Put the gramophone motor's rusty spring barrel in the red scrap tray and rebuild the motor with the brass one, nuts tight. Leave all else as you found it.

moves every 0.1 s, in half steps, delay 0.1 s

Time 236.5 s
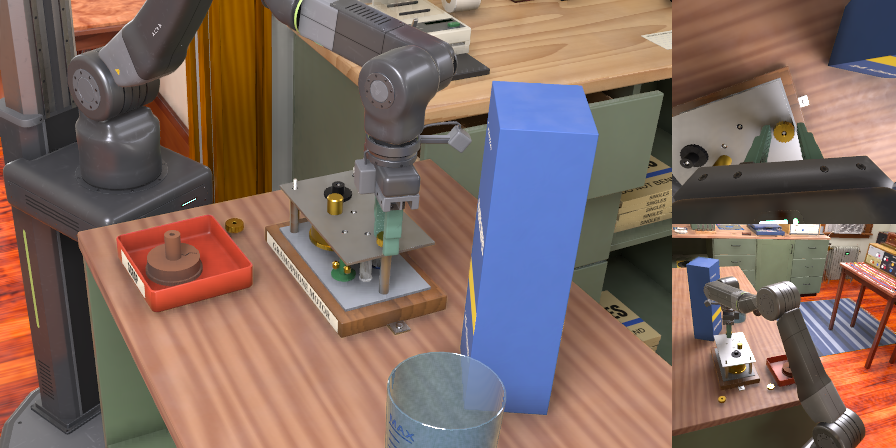C531 R520684542500600500543500410037e463601612

R498498501500378500500
R498498501500378500500
R498498501500378500500
R498498501500378500500
R498498501500378500500
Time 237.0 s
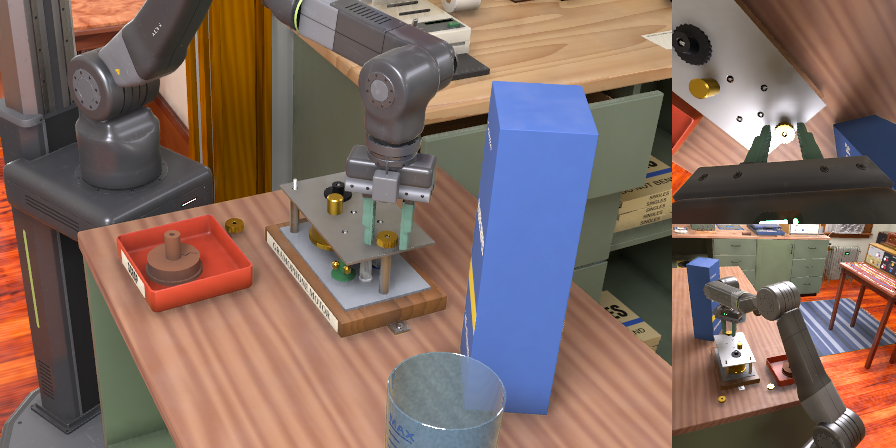C531 R520684542500600500599500488037e463601612

R498498501500378500500
R498498501500378500500
R498498501500376500500
R498498504500376500500
R498498504500378500500
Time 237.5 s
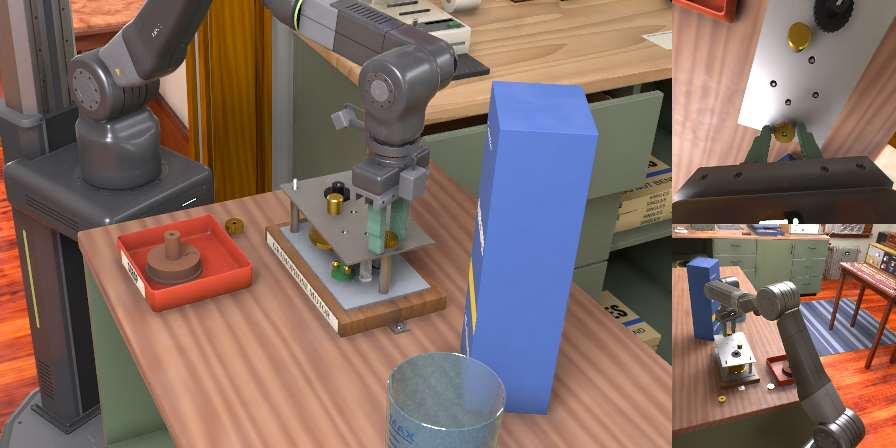C531 R520684542500600500554500584037e463601612

R498496501500378500500
R498498501499378498500
R498498501499378498500
R498498501498378501500
R498498501498378501500
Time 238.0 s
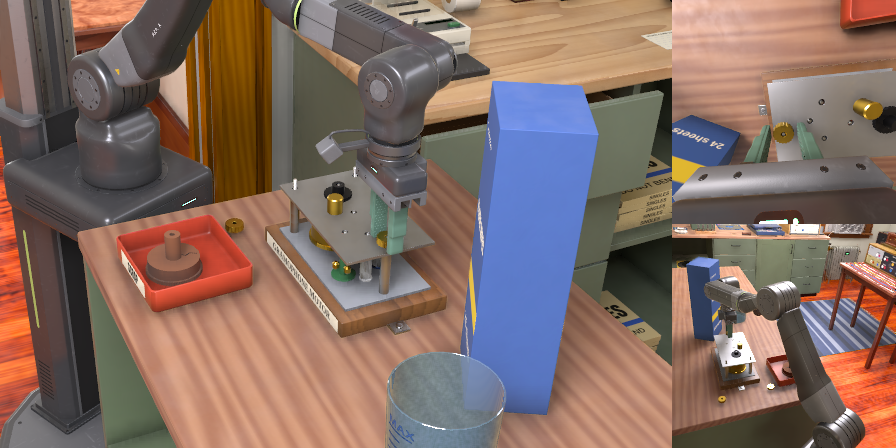C531 R520683542501600500447500585037e463601612

R500498503500378500500
R498496501500382500463
R498498501500402500500
R498500501500430500500
R498498501500462500500
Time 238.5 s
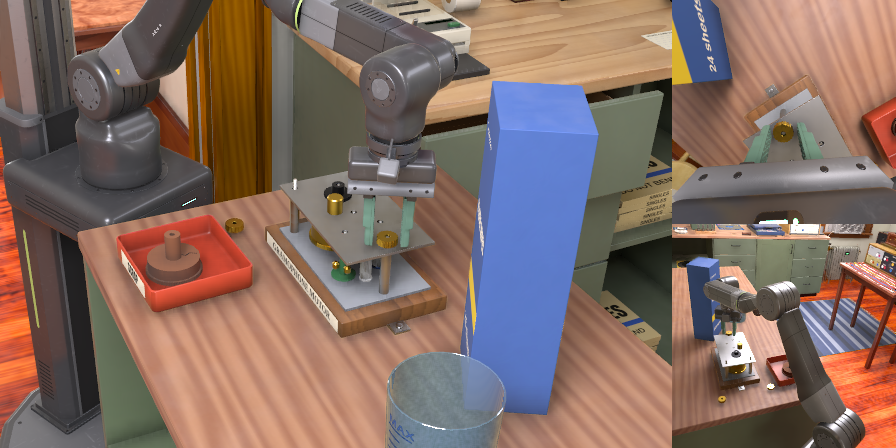C531 R520683542500600500400500496037e463601612

R497498502500486500500
hold
hold
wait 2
R497498502500526500500
R497498502500554500500
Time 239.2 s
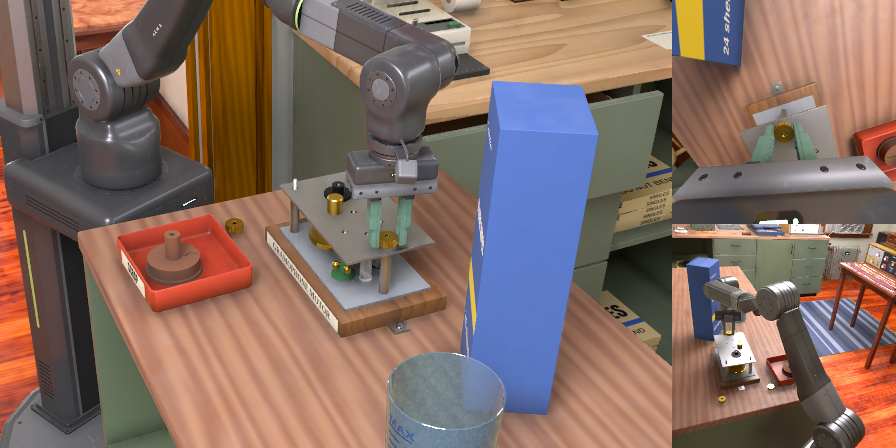C531 R520683542500600500402500479027e463601612

R497498502500586500500
R497498502500610500500
R497498502500622500500
R497498502500624500500
R497498502500624500500
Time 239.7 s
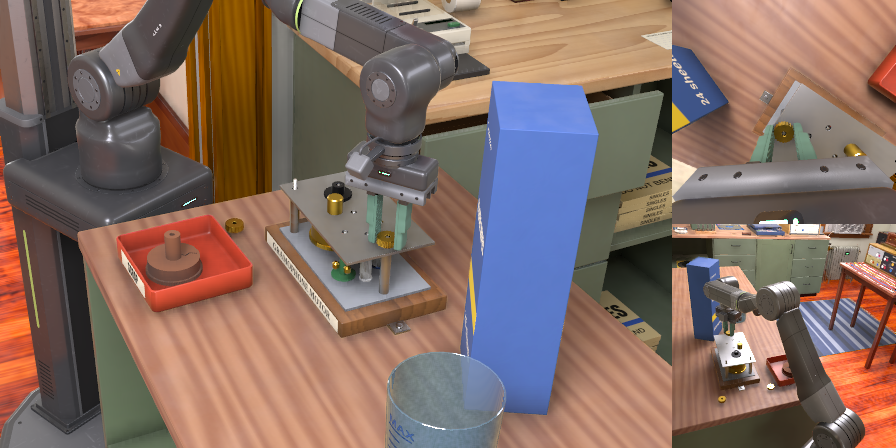C531 R520683542500600500416500555027e463601612

R497498502500624500500
R497498502500624500500
R497498502500626500500
R497498502500626500500
R497498502500624500500
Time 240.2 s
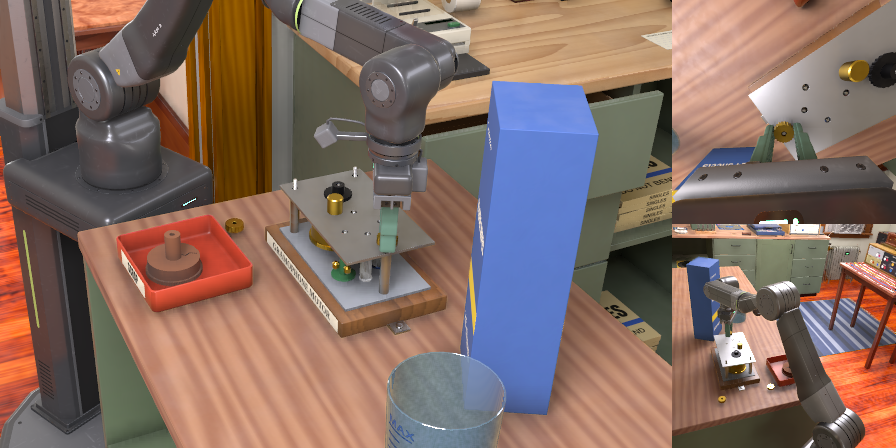C531 R520683542500600500513500599027e463601612

R497498502500624500500
R497498502500624500500
R497498502500624500500
R497498502500624500500
R497498502500624500500
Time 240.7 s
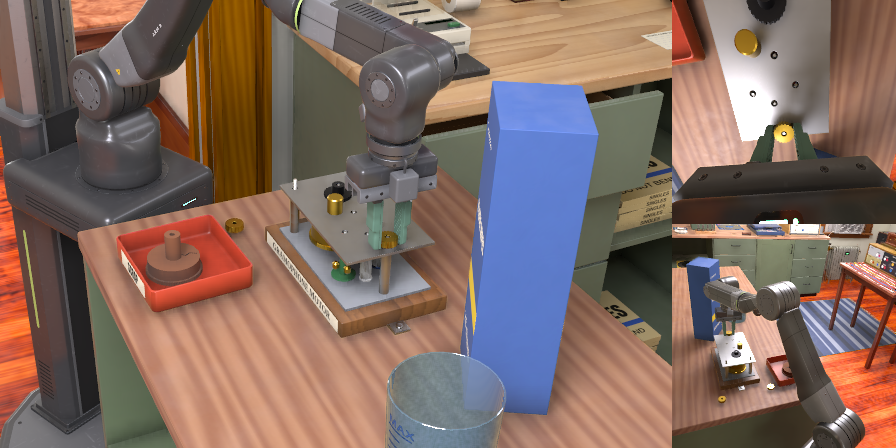C531 R520684542500600500595500531027e463601612

R497498502500624500500
R497498502500624500500
R497498502500624500500
R497498502500624500500
R497498502500624500500
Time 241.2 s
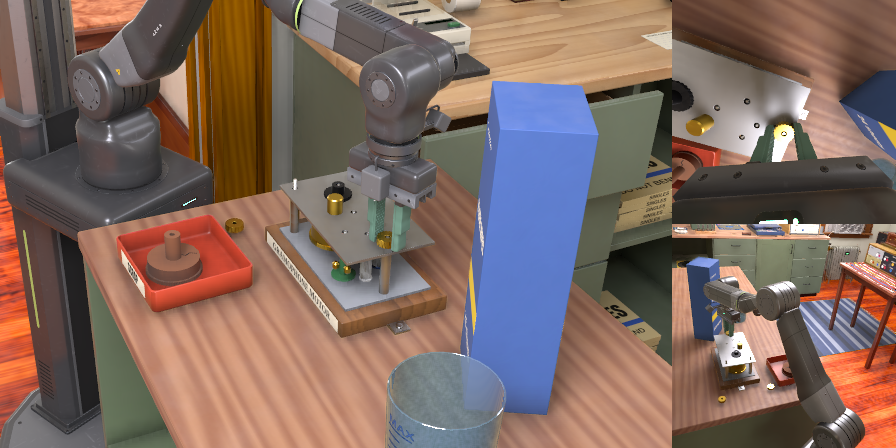C531 R520684542500600500569500428027e463601612

R497498502500624500500
R497498502500620500510
R497498502500600500500
R497498502500568500500
R497498502500516500500
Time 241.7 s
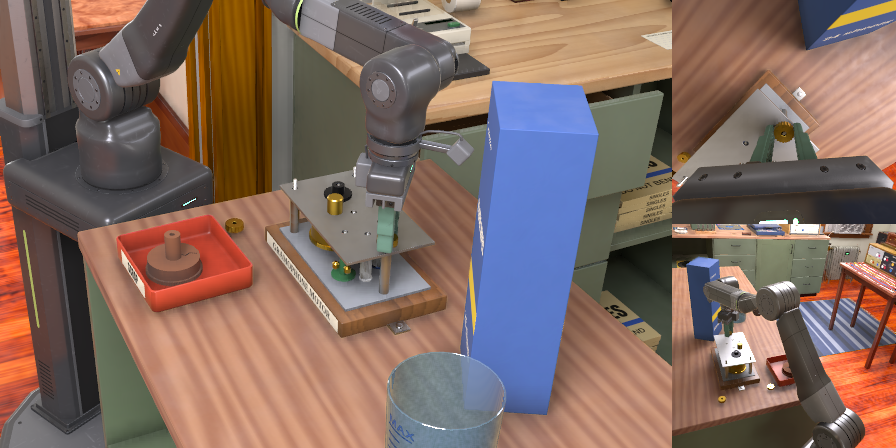C531 R520684542500600500471500404027e463601612

R497498502500464500500
R498498501500420500500
R498500501500392500500
R498500501500380500500
R498498501500378500500
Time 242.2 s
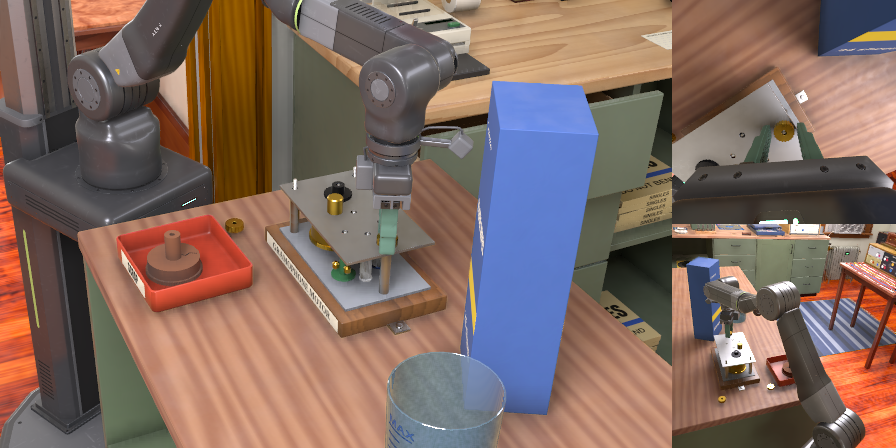C531 R520684542500600500510500401037e463601612

R498496501500378500500
R500498503500378500500
R500498503500378500500
R498498501500378500500
R498498501500376500500
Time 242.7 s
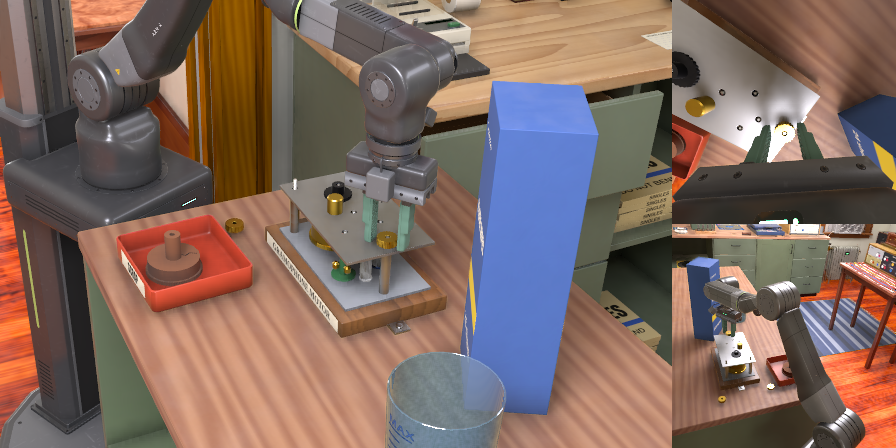C531 R520684542500600500594500466037e463601612

R498498501500376500500
R500498503500378500500
R498498501500378500500
R498498501500378500500
R498498501500378500500
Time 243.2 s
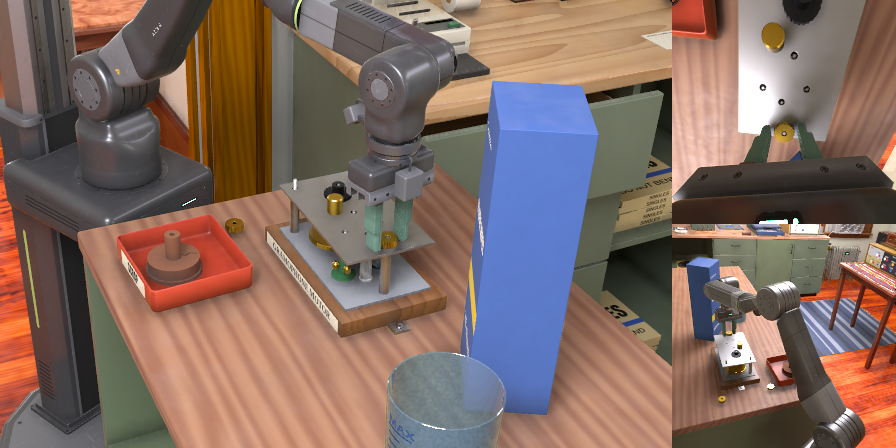C531 R520683542500600500571500571037e463601612

R498498501500378500500
R498498501500378500500
R498498501500378500500
R500498503499378498500
R500498503499378498500
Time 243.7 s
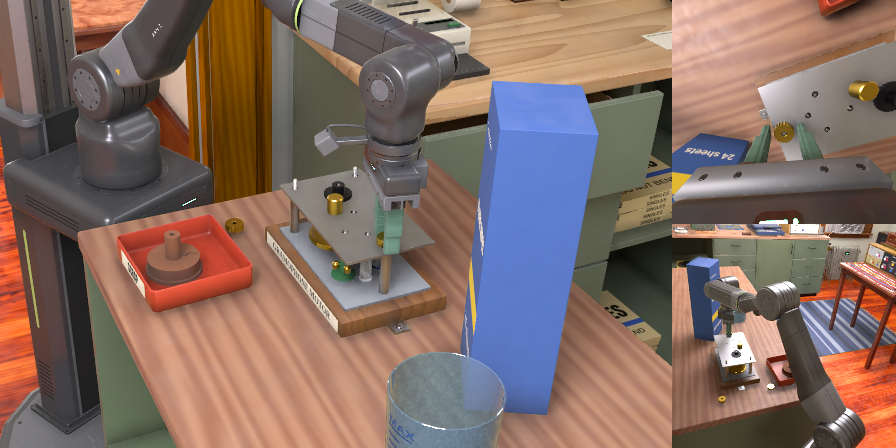C531 R520683542500600501467499595037e463601612

R497498502500378500500
R497498502498378501500
R498498501499382498463
R500498503499402498500
R498500501500428500500
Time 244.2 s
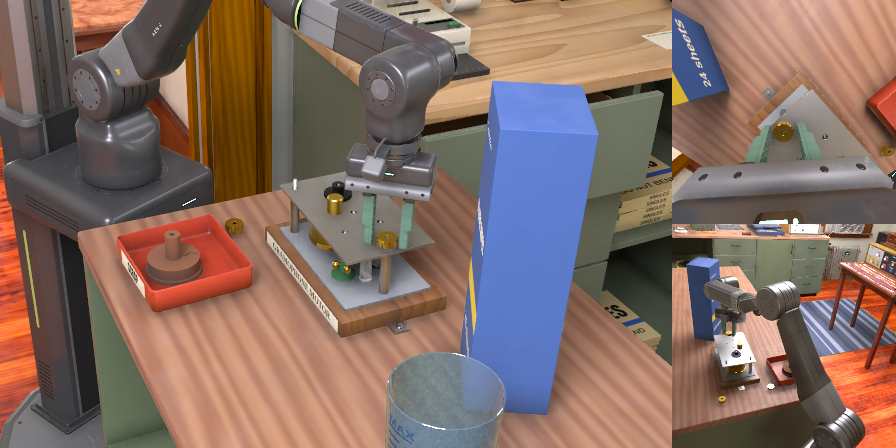C531 R520683542500600500401500513037e463601612

R498498501500462500500
R497498502500488500500
hold
hold
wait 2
R497498502500524500500
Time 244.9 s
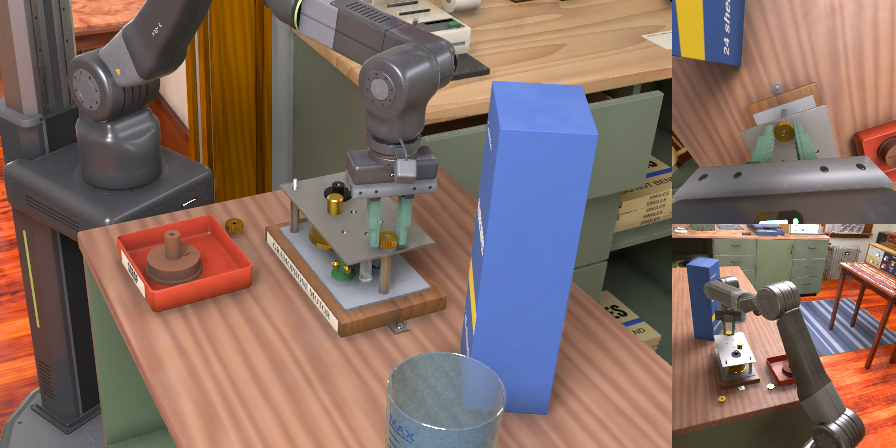C531 R520683542500600500402500479027e463601612

R497498502500554500500
R497498502500586500500
R497498502500610500500
R497498502500622500500
R497498502500624500500
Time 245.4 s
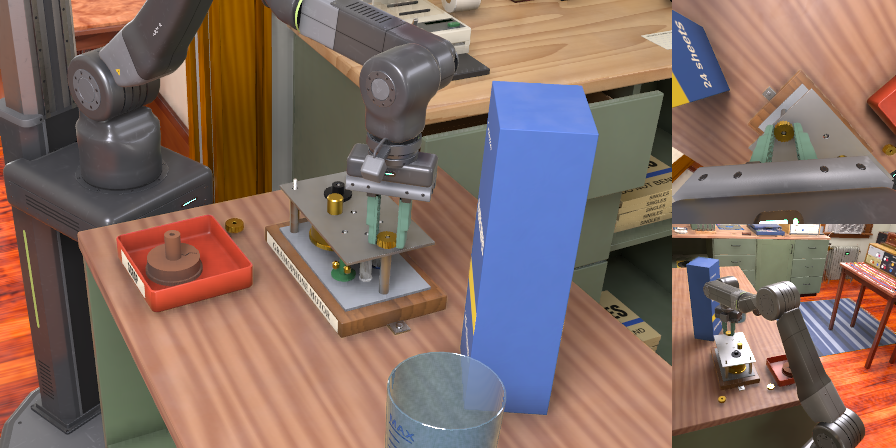C531 R520683542500600500406500535027e463601612

R497498502500624500500
R497498502500624500500
R497500502500624500500
R497500502502624499500
R497500502502626499500
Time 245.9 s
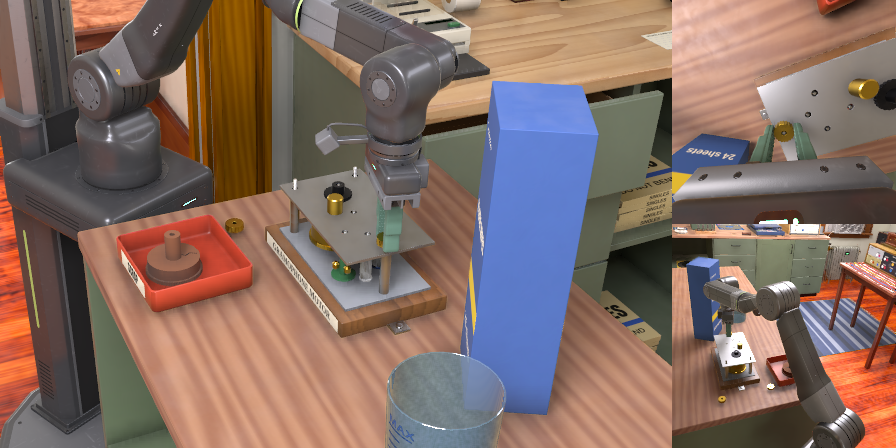C531 R520683542500600500491500600027e463601612

R497500502500626500500
R497500502500624500500
R497500502502624499500
R497500502502624499500
R497500502500624500500
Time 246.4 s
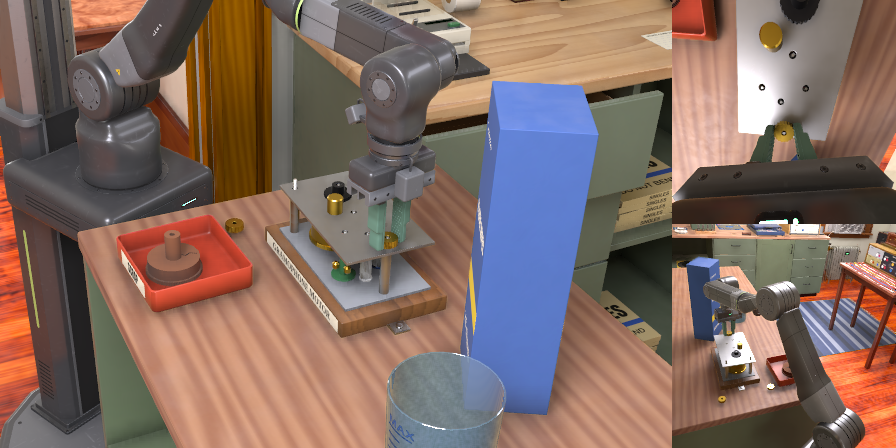C531 R520683542500600500586500551027e463601612

R497500502500624500500
R497500502500624500500
R497500502500626500500
R497500502500626500500
R497500502500624500500
